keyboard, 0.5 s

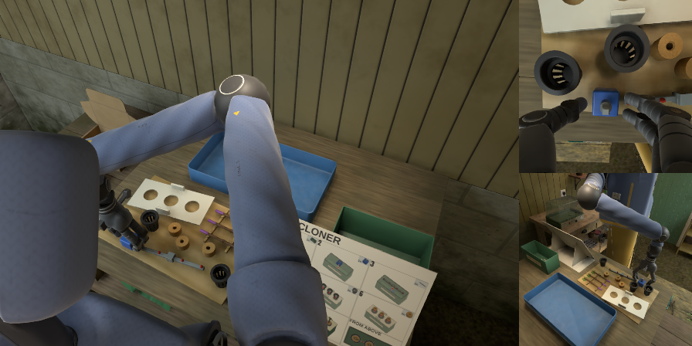R -420 1020 672, 5 100 7, 89 -1 -46, 61, tips 0 -42 176, 15 41 178, -15 41 178. Base. Camera 1068, -1 74 68, 100 1 0

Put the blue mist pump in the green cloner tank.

> x35 thumb 0 12 -1 index 0 -10 0 middle 0 -10 0
